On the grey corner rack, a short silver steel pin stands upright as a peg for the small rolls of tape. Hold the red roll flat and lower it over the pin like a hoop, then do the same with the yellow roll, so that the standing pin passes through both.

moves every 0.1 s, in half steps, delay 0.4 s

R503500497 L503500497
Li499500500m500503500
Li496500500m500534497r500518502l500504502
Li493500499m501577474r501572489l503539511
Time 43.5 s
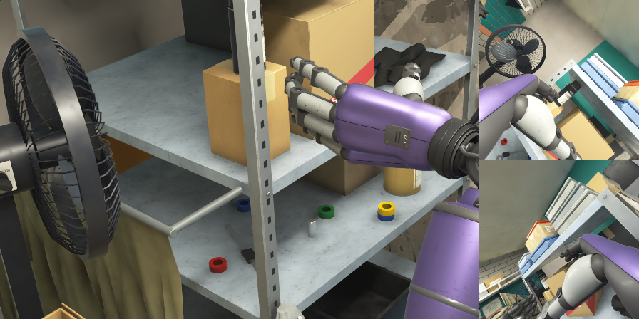C528 R609612632431502428434457562168t526482716i537682718m507683719r478684713l451681680e700690761 L541627562490498599599513510168t526518716i537318718m507317719r478316713l451319680e546731433

Li492500499m503593433r503602448l510593492
Li494499499m503565426r504585407l513604443
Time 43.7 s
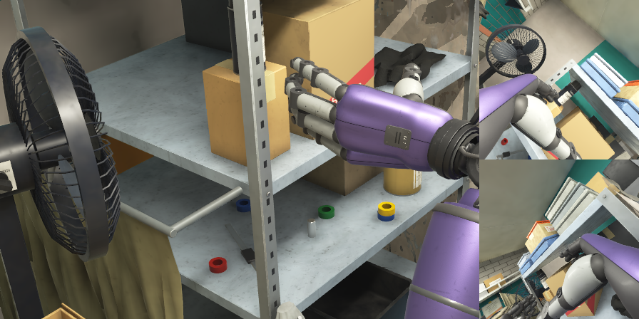C528 R608612632431502428434457562168t526482716i537682718m507683719r478684713l451681680e700690761 L541627562490498600599512510168t526518716i537318718m507318719r478316713l451319680e547731433

Lm503526449r503537421l509564421
Li499500500m501506481r501506460l502516440
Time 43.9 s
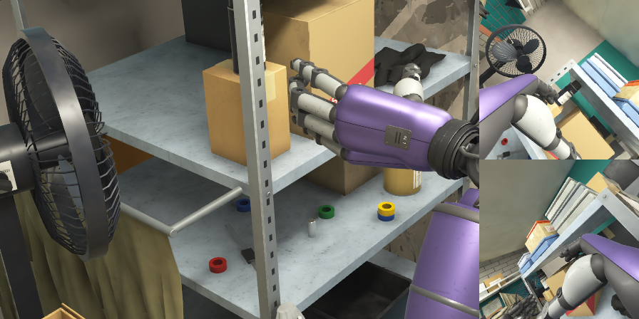C528 R609612632431502428434457562168t526482716i537682718m507683719r478684713l451681680e700690761 L541627562490498600599512510154t526519716i533318718m507359713r478346714l452332686e547731433

Lm501501489l500499478
Lm500500492r501500497l501500496
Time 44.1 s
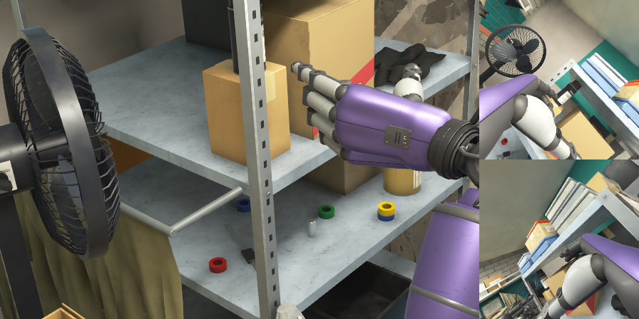C528 R608612632431502428434457562168t526482716i537682718m507683719r478684713l451681680e700690761 L541627562491499600599512510128t526519716i529318717m509412670r479412678l457395684e547731433

Ll501500497
Ll501500497
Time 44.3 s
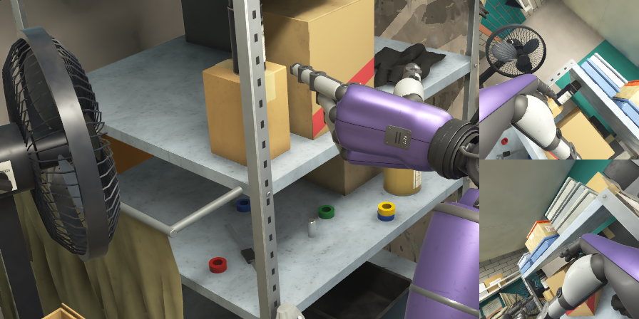C528 R609612632431502428434457562168t526482716i537682718m507683719r478684713l451681680e700690761 L541627562490498600599512510122t526519716i527317717m511424638r482430619l463433614e547731433

Ll501500497
Ll501499498
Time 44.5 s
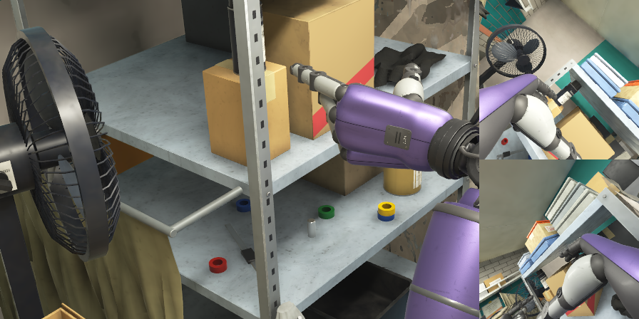C528 R608612632431502428434457562168t526482716i537682718m507683719r478684713l451681680e700690761 L541627562490498600599512510122t526519716i527317717m511424633r482430618l462433610e547731433

Ll500499498
Lt500497501i500510502l500499498
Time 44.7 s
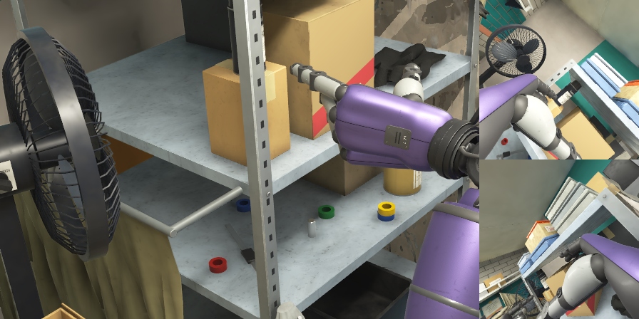C528 R609612632431502428434457562168t526482716i537682718m507683719r478684713l451681680e700690761 L541627562490498600599512510122t526519716i527317717m511424630r483430616l463433608e547731433

L503500497499502502500t500489501i500519502
L501504496496502507500t500489501i500517501
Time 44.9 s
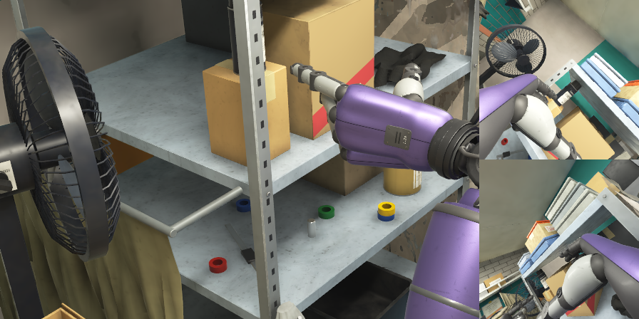C528 R608612632431502428434457562168t526482716i537682718m507683719r478684713l451681680e700690761 L541627562490498600599512510122t526519716i527317717m511424630r483430616l463433606e547731433

L498510494491506513500t500488500i500512500
L498516492489510520500t500488500i500512500
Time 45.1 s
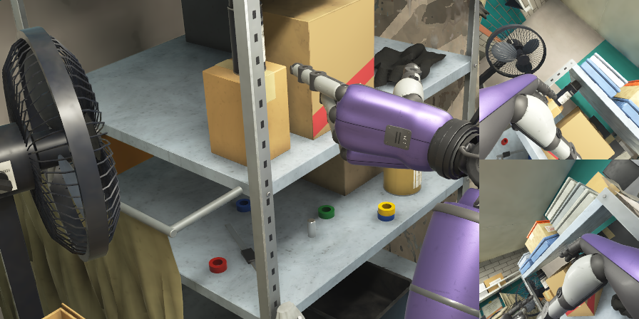C528 R609612632431502428434457562168t526482716i537682718m507683719r478684713l451681680e700690761 L541627562490498600599512510120t526518716i527320718m511424630r483430616l463432605e547731433

L496522491486512524500t499487500i499513500
L494526491484512527500t499487500i499513500
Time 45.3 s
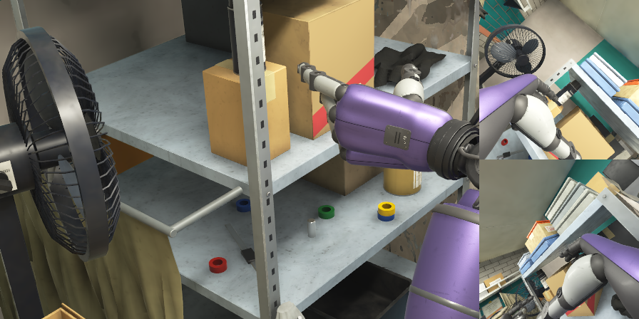C528 R609612632431502428434457562168t526482716i537682718m507683719r478684713l451681680e700690761 L541628562491499600599514509106t526511718i527333720m511424630r483430616l463432604e547732433

L496524493484512527500t500488500i500512500
L497526495484512527500t500488500i500512500
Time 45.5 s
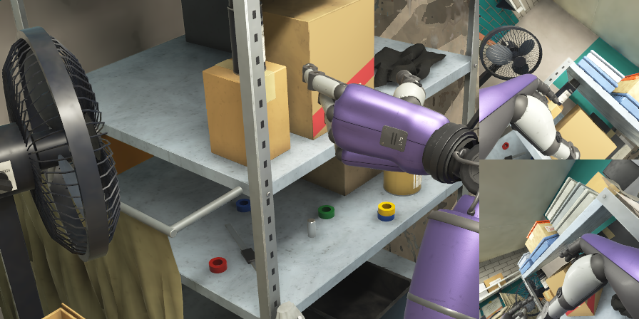C528 R609612632431502427434457562168t526482716i537682718m507683719r478684713l451681680e700690761 L541630561494504600598520506096t527504718i527340719m511424630r483430616l463432604e548735433

L497526495482512527500t500489500i500512500
L496526493482512527500t500489500i500512500
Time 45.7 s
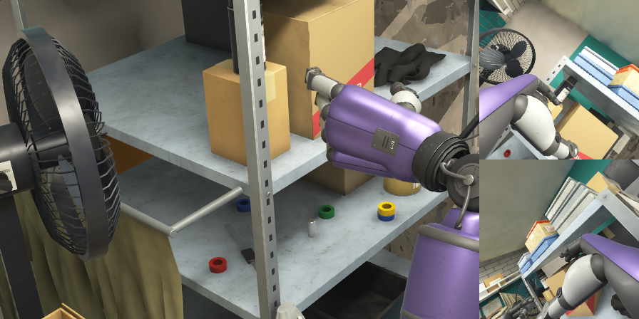C528 R608612632431502427434457562168t526482716i537682718m507683719r478684713l451681680e700690761 L540633561498510600595531499083t526495718i526349719m511424630r483430616l463432604e549741434

L496526493482512527500t500489500i500512500
L498526494485512529500t500490500i500511500
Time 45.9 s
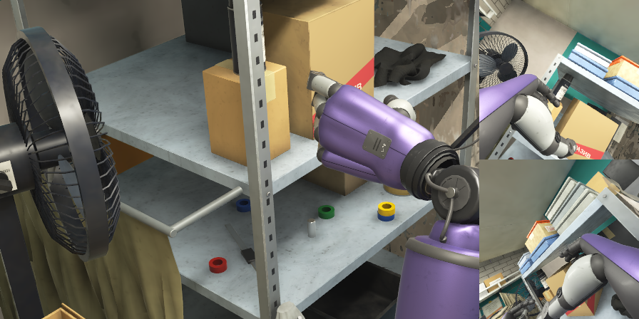C528 R609612632431502427434457561168t526482716i537682718m507683719r478684713l451681680e700690761 L540637560502518598590543490068t526486718i526359719m511424630r483430616l463432604e552749435

L497526497485510529500t500490500i500505500
L497526497482510527500t501490500i500504500
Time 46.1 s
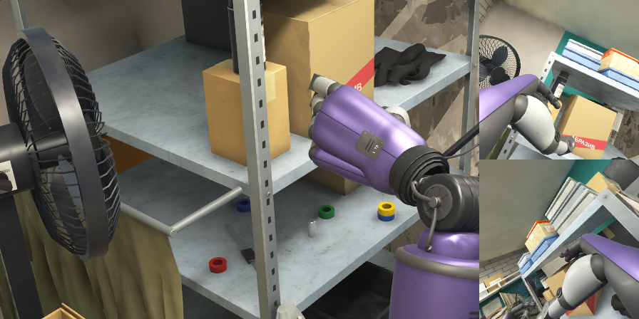C528 R608612632431502428434457562168t526482716i537682718m507683719r478684713l451681680e700690761 L539640560504524597585550484060t526481718i526365719m511424630r483430616l463432604e552751435

L498526494482512527500t501490500e495508514
L500528494482512527500t500499500i500505500m500500499r500499498l500499499e494508516
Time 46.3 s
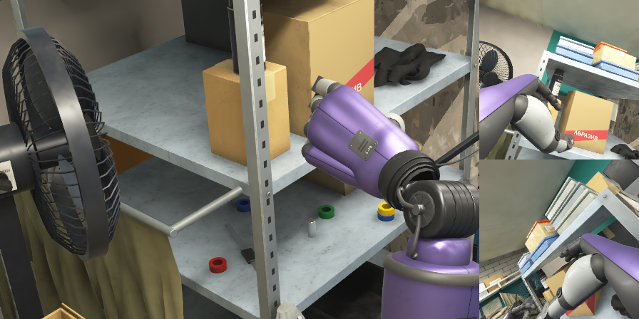C528 R609612632431502428434457562168t526482716i537682718m507683719r478684713l451681680e700690761 L539645559506533594576559474047t526472718i526374719m511424630r483430616l463432604e553755436

L499530496482512527500t500498500i500501500m500499500r499500500l501500500e493502514
L499528498482512527500t500498500
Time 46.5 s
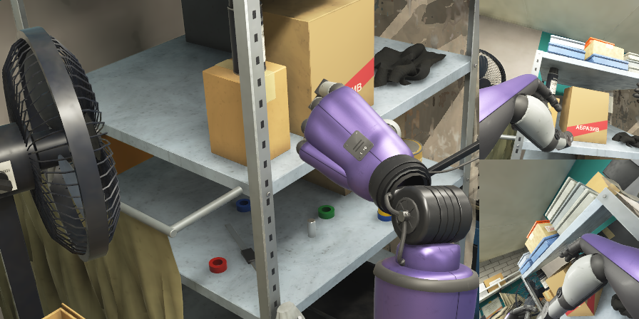C528 R608612632431502428434457562168t526482716i537682718m507683719r478684713l451681680e700690761 L538648559506540591568566467040t526466718i527375720m511424630r483430616l463432604e554755436

L499528498482512527500i499499500r500500501l500500501
L499530496482512527500t500498500m500500501
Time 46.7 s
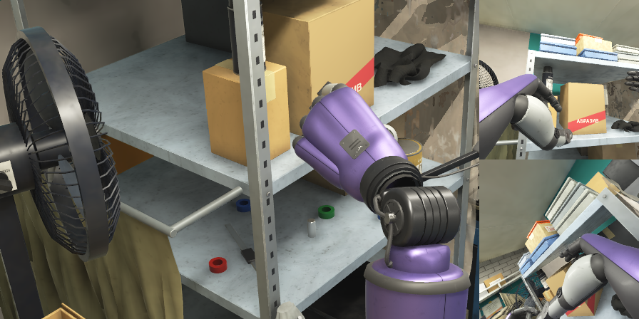C528 R609612632431502428434457562168t526482716i537682718m507683719r478684713l451681680e700690761 L538652558505547588558570459035t527462718i527377720m511424629r483430615l463432604e553756437

L499532496482512527500
L499532498481510528500
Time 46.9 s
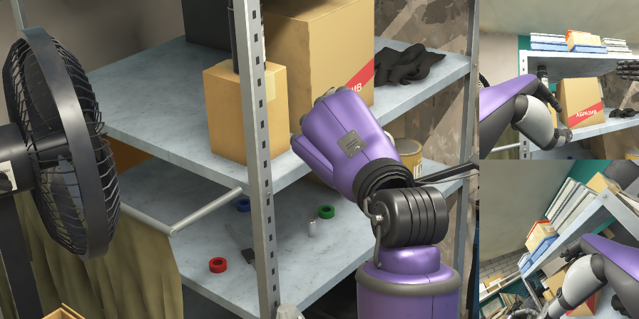C528 R608612632431502428434457562168t526482716i537682718m507683719r478684713l451681680e700690761 L537656558504553584548573452035t526461718i527377720m511424629r482430616l463432604e553756438

L500532500481510528500
L502532499481512528500
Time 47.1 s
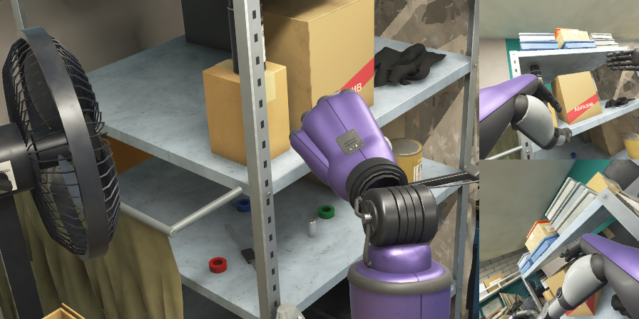C528 R609612632431502428434457562168t526482716i537682718m507683719r478684713l451681680e700690761 L536660557501559580537574444033t527460718i526377720m511424629r483430616l462432605e552755438

L501534498482512527500
L499536498482512527500
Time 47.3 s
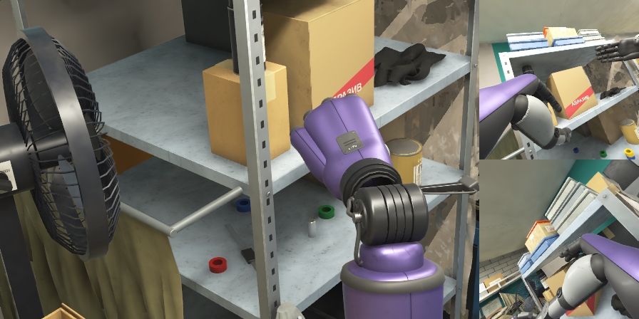C528 R608612632431502428434457562168t526482716i537682718m507683719r478684713l451681680e700690761 L536663557499564577529574439033t526460718i526376720m511424630r483430616l462432605e552754438

L499536498482512527500
L502536499482510527500
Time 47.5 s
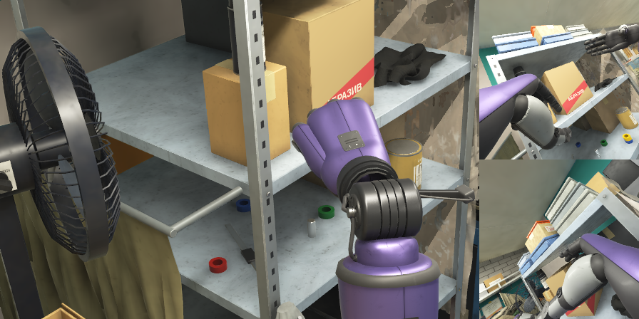C528 R609612632431502428434457562168t526482716i537682718m507683719r478684713l451681680e700690761 L535669557493570571515571431033t526459718i526376720m511424630r483430616l462432605e551752438

L502538499481510528500e489492513
L502540499481512530500e489494513
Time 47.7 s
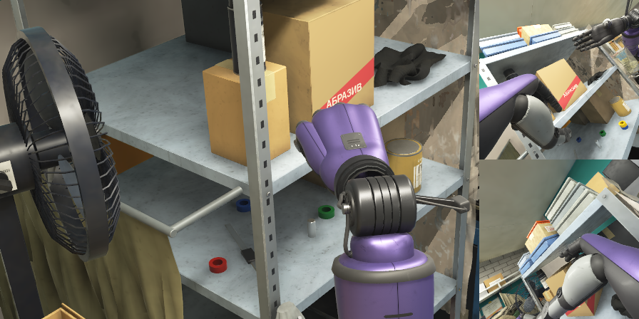C528 R608612632431502428434457562168t526482716i537682718m507683719r478684713l451681680e700690761 L535672557490573568507568427033t526459718i526376720m511424630r483430616l462432605e551751438

L500540500481512528500e492494508
L499542498481512528500
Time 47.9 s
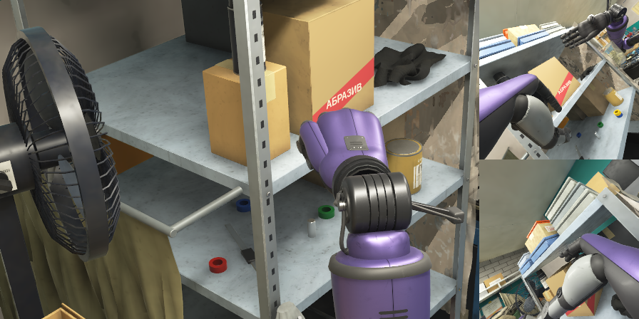C528 R608612632431502428434457562168t526482716i537682718m507683719r478684713l451681680e700690761 L534678557483576562493562422033t526459718i526376720m511424630r483430616l462432605e550750438

L501542498482512527500
L502544499482512527500
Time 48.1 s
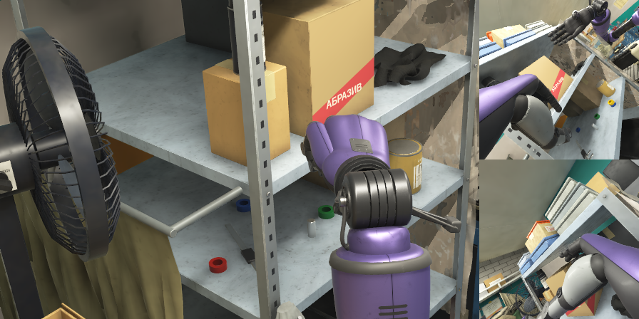C528 R609612632431502428434457562168t526482716i537682718m507683719r478684713l451681680e700690761 L534681557478578559485557419033t526459718i526376720m511424630r483430616l462432605e549749439

L500546500481512528500
L500546500481512528500
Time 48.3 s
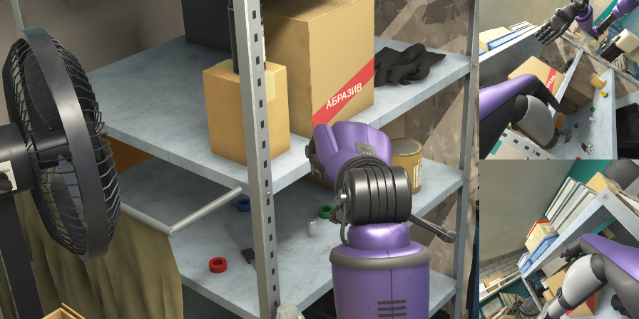C528 R608612632431502428434457562168t526482716i537682718m507683719r478684713l451681680e700690761 L532687556470579553473546415033t526459718i526376720m511424630r483430616l462432605e549748439

L502548499481510528500
L501548498481510528500
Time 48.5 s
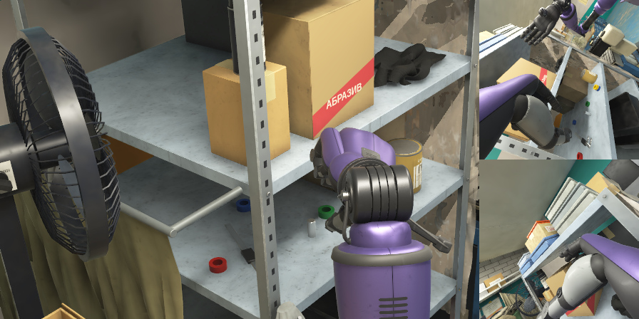C528 R609612632431502428434457562168t526482716i537682718m507683719r478684713l451681680e700690761 L532693556463579549464537414033t526459718i526376720m511424630r483430616l462432605e549749438

L501544498483510523500
L501540498485510521500
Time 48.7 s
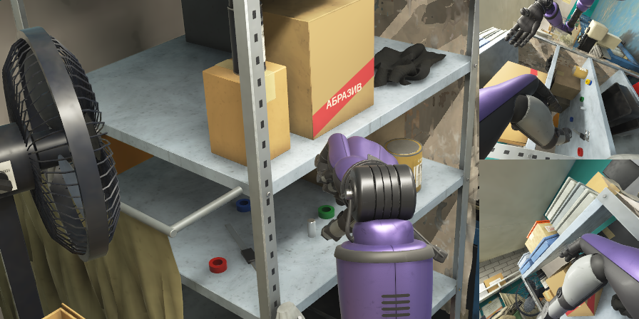C528 R608612632431502428434457562168t526482716i537682718m507683719r478684713l451681680e700690761 L531697557458578546458529414033t526459718i526376720m511424630r483430616l462432605e550749438

L501528498490508515500e497510511
L501516498494504508500e493508514
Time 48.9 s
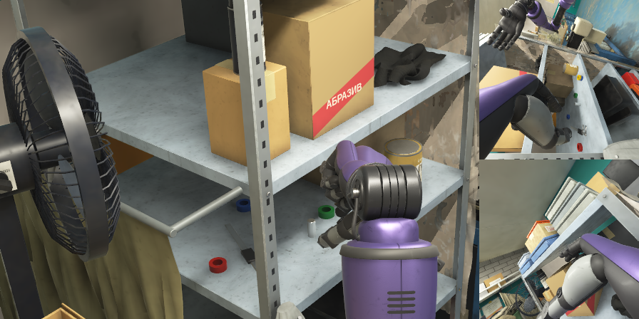C528 R609612632431502427434457562168t526482716i537682718m507683719r478684713l451681680e700690761 L530704556449575541451514414033t526459718i526376720m511424630r483430616l462432605e551749436

L503506497496502501500
hold
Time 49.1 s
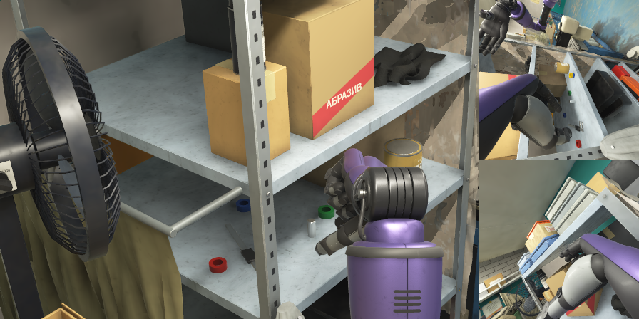C528 R608612632431502428434457562168t526482716i537682718m507683719r478684713l451681680e700690761 L530708556444573539447505415033t526459718i526376720m511424630r483430616l462432605e551749435

hold
hold
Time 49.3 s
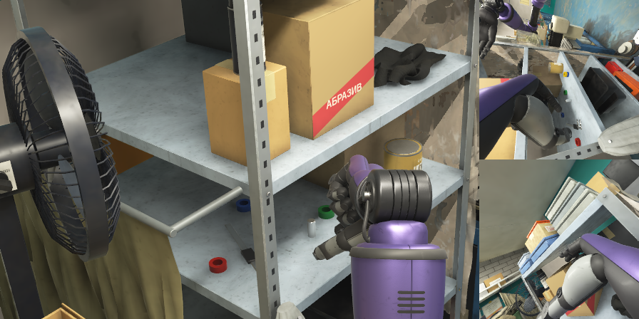C528 R609612632431502427434457562168t526482716i537682718m507683719r478684713l451681680e700690761 L529711556441571538446500416033t526459718i526376720m511424630r483430616l462432605e551750436

hold
hold
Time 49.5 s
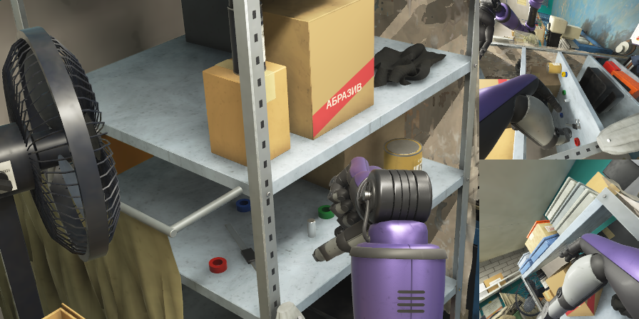C528 R608612632431502428434457562168t526482716i537682718m507683719r478684713l451681680e700690761 L529711556441572538446500416033t526459718i526376720m511424630r483430616l462432605e551750436

hold
hold
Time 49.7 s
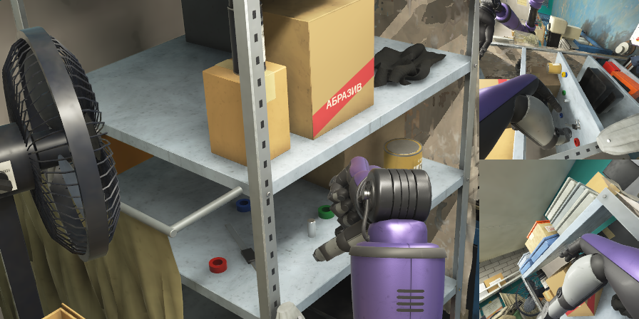C528 R609612632431502428434457562168t526482716i537682718m507683719r478684713l451681680e700690761 L530711556442572538445500416033t526459718i526376720m511424630r483430616l462432605e551750436

hold
L503496497
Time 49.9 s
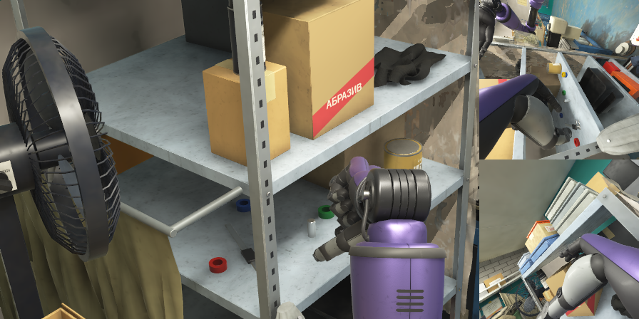C528 R608612632431502428434457562168t526482716i537682718m507683719r478684713l451681680e700690761 L530711556442572538445500416033t526459718i526376720m511424630r483430616l462432605e551750436

L505496497
hold
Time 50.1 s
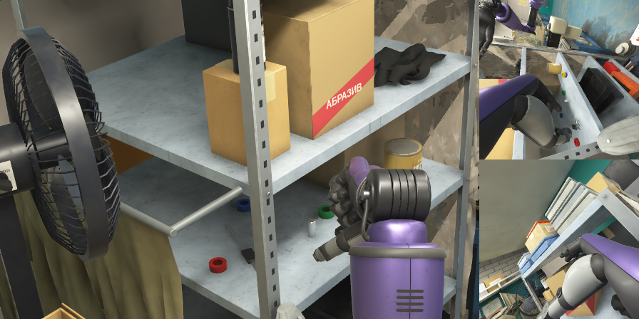C528 R609612632431502428434457562168t526482716i537682718m507683719r478684713l451681680e700690761 L530711556442572538445500416033t526459718i526376720m511424630r483430616l462432605e551750436

hold
hold
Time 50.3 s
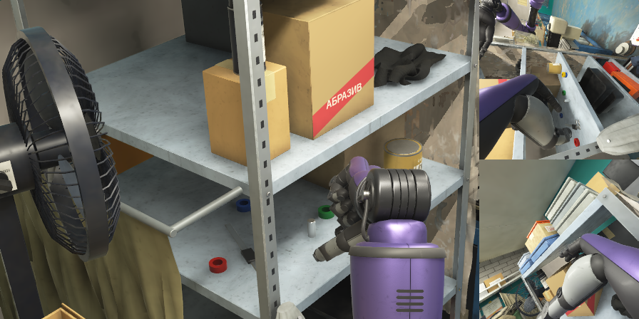C528 R608612632431502428434457562168t526482716i537682718m507683719r478684713l451681680e700690761 L530711556442572538445500416033t526459718i526376720m511424630r483430616l462432605e551750436

L497506503499500502500
L490518511
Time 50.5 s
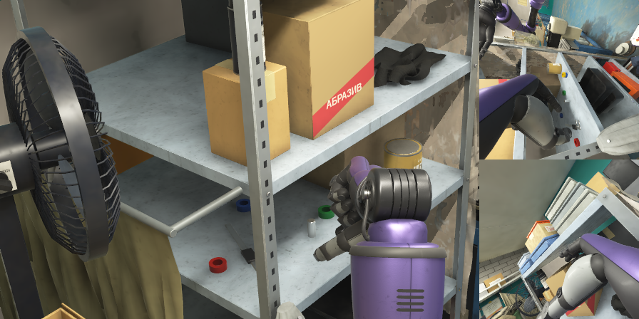C528 R608612632431502428434457562168t526482716i537682718m507683719r478684713l451681680e700690761 L530711556442572538445500416033t526459718i526376720m511424630r483430616l462432605e551749436

L479534522497498505500
L468548535494494508500
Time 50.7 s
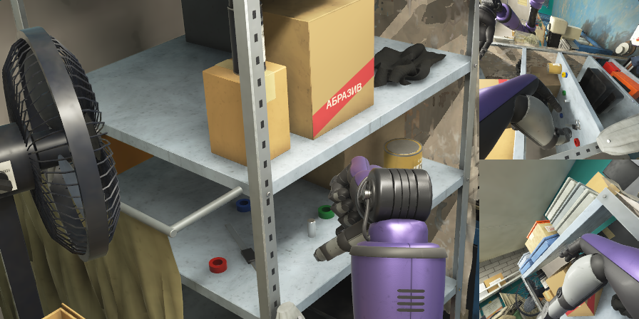C528 R608612632431502428434457562168t526482716i537682718m507683719r478684713l451681680e700690761 L530711556442572538445500416033t526459718i526376720m511424630r483430616l462432605e551749436

L459558548494490510500
L455560557499488511500e495538543
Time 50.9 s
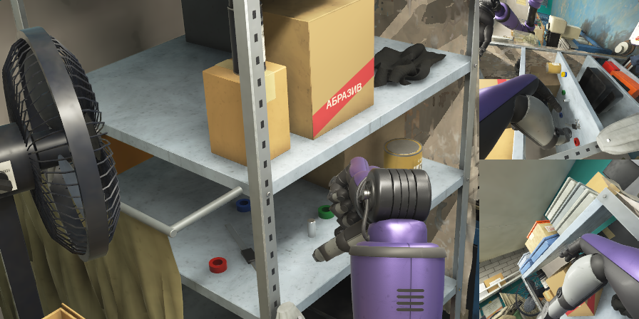C528 R609612632431502428434457562168t526482716i537682718m507683719r478684713l451681680e700690761 L529712557441572537445499416033t526459718i526376720m511424630r483430616l462432605e551750436

L450556563503486510500e493546552
L447550564505484511500e494546553
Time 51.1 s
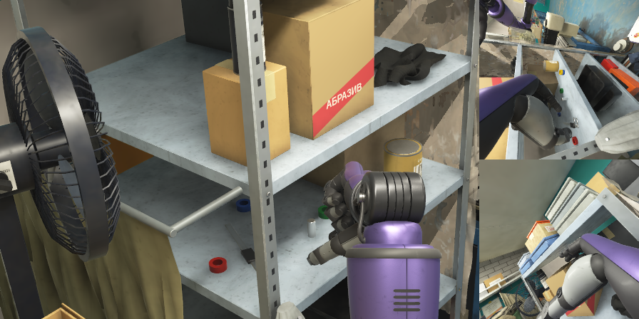C528 R608612632431502428434457562168t526482716i537682718m507683719r478684713l451681680e700690761 L524718561439572533448495415033t526459718i526376720m511424630r483430616l462432605e551751437

L441544565507484511500e496548557
R504496499 L439540566509484510500e499552558
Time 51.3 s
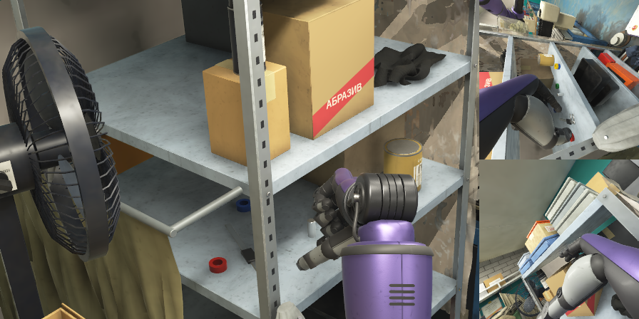C528 R609612632431502428434457562168t526482716i537682718m507683719r478684713l451681680e700690761 L519725567435570528452491412033t526459718i526376720m511424630r483430616l462432605e550753440

L435536565511484510500e501552558
L432532564513484509500e505554559
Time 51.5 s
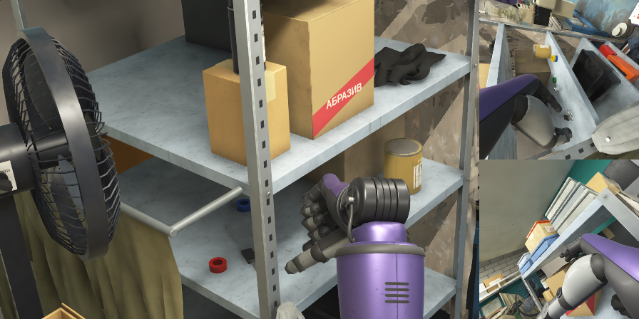C528 R608612632431502428434457562168t526482716i537682718m507683719r478684713l451681680e700690760 L512731574431569523459490409033t526459718i526376720m511424630r483430616l462432605e549756446

L427526561515486509500e507550558
L429524558515488509500e509548556
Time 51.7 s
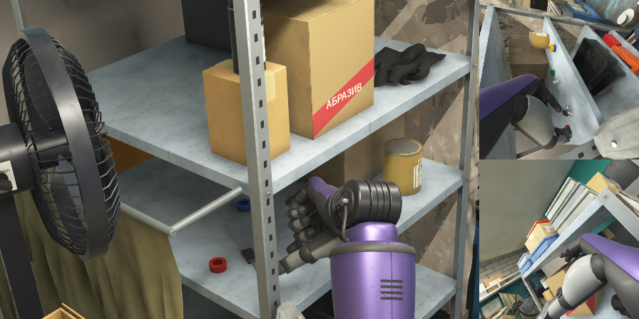C528 R609612632431502428434457562168t526482716i537682718m507683719r478684713l451681680e700690761 L504736581428567519467490406033t526459718i526376720m511424630r483430616l462432605e547760452

L433518551513490511500
L441512543511492511500
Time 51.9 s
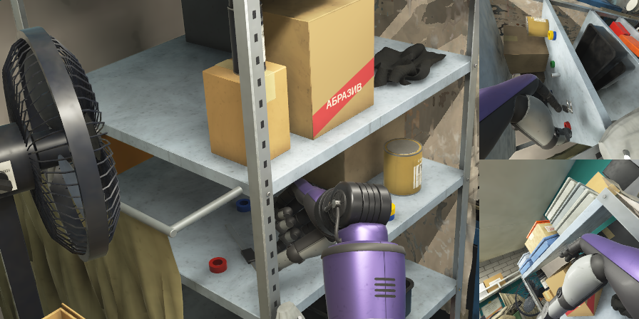C528 R608612632431502428434457562168t526482716i537682718m507683719r478684713l451681680e700690761 L496740588425565515474492404033t526459718i526376720m511424630r483430616l462431605e547764459

L458506528508496508500
L474502513506498507500
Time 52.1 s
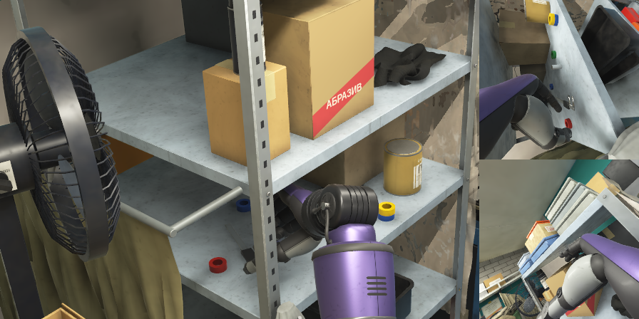C528 R609612632431502428434457562168t526482716i537682718m507683719r478684713l451681680e700690761 L487743595424563513480495402033t526459718i526376720m511424630r483430616l462431605e547768465

L488498503
hold
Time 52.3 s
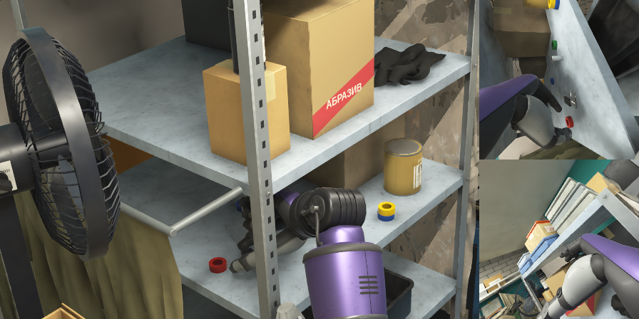C528 R608612632431502428434457562168t526482716i537682718m507683719r478684713l451681680e700690761 L481744598422561511483497401033t526459718i526376720m511424630r483430616l462431605e547769467

hold
L504496499
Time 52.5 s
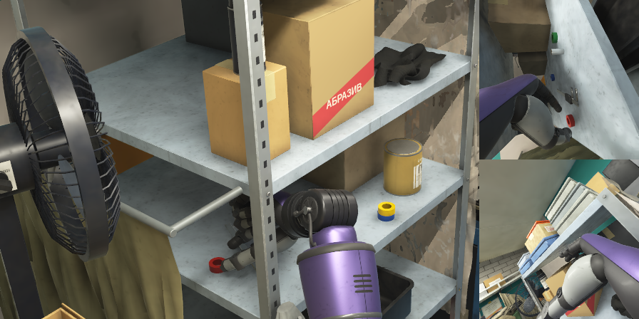C528 R608612632431502428434457562168t526482716i537682718m507683719r478684713l451681680e700690761 L476745601421560510486498401033t526459718i526376720m511424630r483430616l462431605e547771471

hold
hold
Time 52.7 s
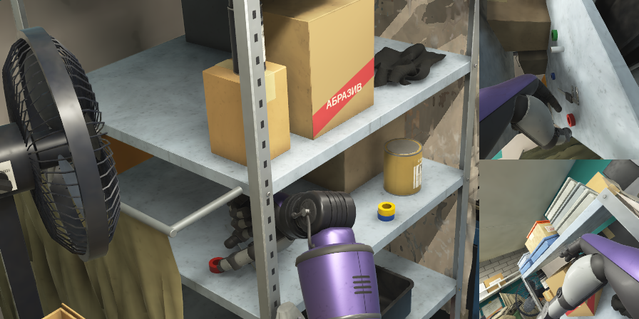C528 R608612632431502428434457562168t526482716i537682718m507683719r478684713l451681680e700690761 L476745601420559511486499401033t526459718i526376720m511424630r483430616l462431605e547771471

hold
L494504502
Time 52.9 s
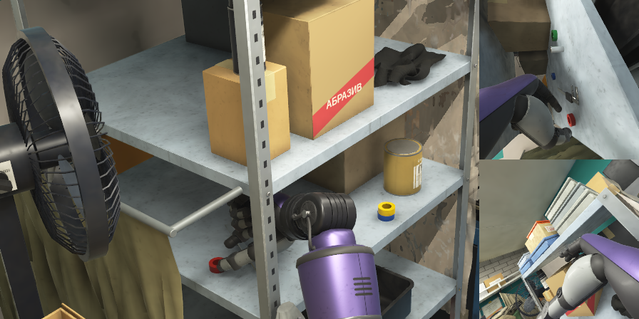C528 R608612632431502428434457562168t526482716i537682718m507683719r478684713l451681680e700690761 L476745601420559512485499401033t526459718i526376720m511424630r483430616l462431605e548772470

L485512504
L479522506
